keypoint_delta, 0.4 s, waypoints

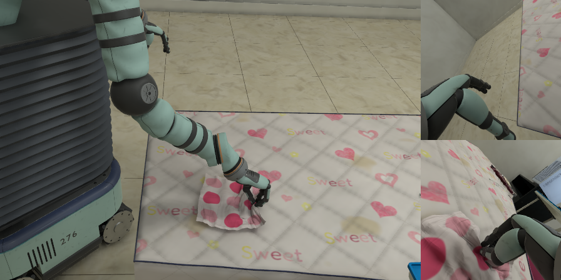R 167 788 793, 12 99 -2, 97 -12 -19, 0, tips 13 28 103, 18 37 104, 3 37 104. L -139 560 1176, 0 100 0, -67 0 -74, 81, tips 13 10 103, 18 -89 104, 3 -89 105. Camera 812, 3 60 80, 100 -5 0

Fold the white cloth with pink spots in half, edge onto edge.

R494497501509501498508499498t503525490i497484491m501493496 L500501500500499500500500500
